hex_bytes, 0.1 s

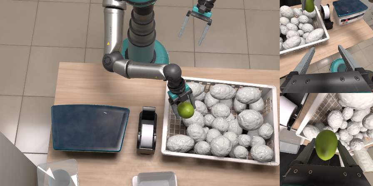R 228 1488 559, 32 88 -34, 84 -10 53, 69. L 256 1435 880, -32 74 -59, -93 -11 36, 80. Camera 1709, 2 92 39, 100 -2 0

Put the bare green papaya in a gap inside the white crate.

8018007F78168085AB29080080080080080080000D
